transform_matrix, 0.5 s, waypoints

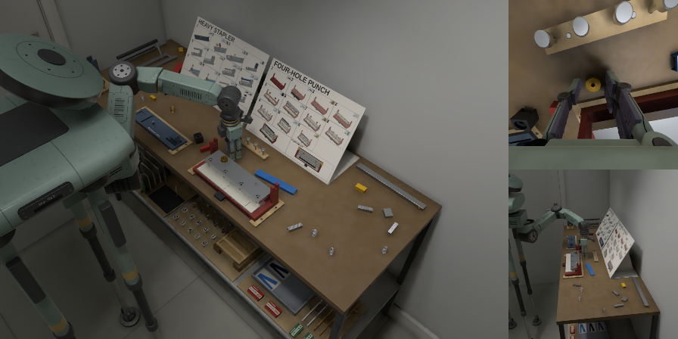R 656 -14 24, 0 0 -100, -26 -97 0, 40. Base. Camera -123 -926 1201, 48 49 -73, 71 -70 0
matrix: 0.966 -0.258 0.001 0.656 -0.258 -0.966 0.002 -0.014 0.001 -0.002 -1.000 0.024; gripper: 0.040
base: 0.000 0.000 0.000

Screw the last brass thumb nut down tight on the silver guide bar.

matrix: 0.966 -0.257 0.001 0.656 -0.257 -0.966 0.002 -0.014 0.001 -0.002 -1.000 0.024; gripper: 0.000
